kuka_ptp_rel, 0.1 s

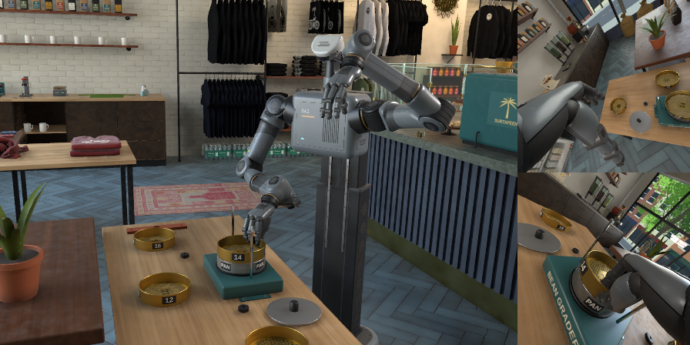R joints 21 20 -59 96 -23 -67 74, 555 9 113, 29 1 -96, 96 0 29, 0, tips 17 38 123, 24 51 125, 6 51 123, -13 56 120. L joints 63 80 -21 116 82 -98 47, 542 272 574, 0 0 -100, -100 0 0, 96, tips 17 13 122, 29 -106 123, 6 -107 125, -18 -107 121. Torso joints 744. Base. Camera 1891 949 746, -80 -56 -23, -58 82 2

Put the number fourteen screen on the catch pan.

R: PTP_REL {A1 -0.12, A2 -0.04, A3 -0.10, A4 -0.12, A5 -0.19, A6 0.10, A7 0.15}
